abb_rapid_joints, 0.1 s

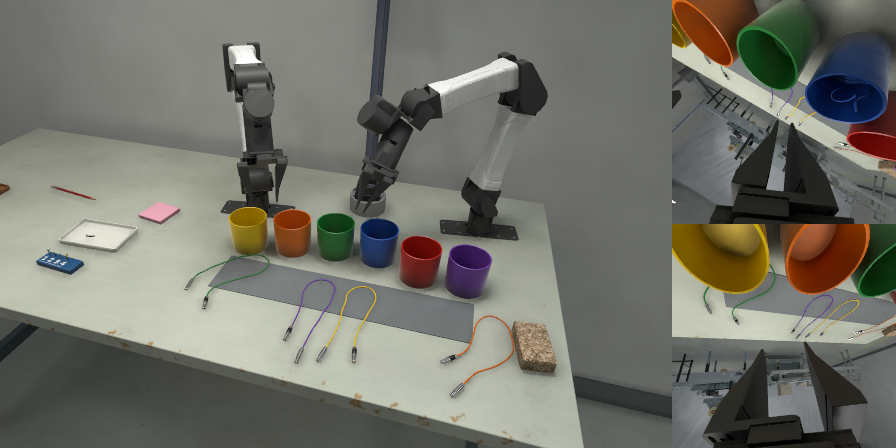R joints 23 -31 120 55 92 2, 277 -212 171, 55 20 -81, -34 94 0, 50. L joints 66 -12 118 37 115 59, 234 -1 146, 60 -33 -72, 10 93 -35, 15. Camera 1130 59 691, -83 -11 -55, -14 99 2
T_ROB_R: MoveAbsJ [23.1,-31.0,120.1,55.3,91.9,2.4], vmax, fine, tool0;
T_ROB_R: g_MoveTo 50.1;
T_ROB_L: MoveAbsJ [66.0,-12.5,118.2,37.0,114.5,59.0], vmax, fine, tool0;
T_ROB_L: g_MoveTo 15.1;

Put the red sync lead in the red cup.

T_ROB_R: MoveAbsJ [12.2,-30.4,118.8,56.4,90.0,-0.2], vmax, fine, tool0;
T_ROB_R: g_MoveTo 50.0;
T_ROB_L: MoveAbsJ [68.5,-2.0,106.8,47.0,116.4,67.5], vmax, fine, tool0;
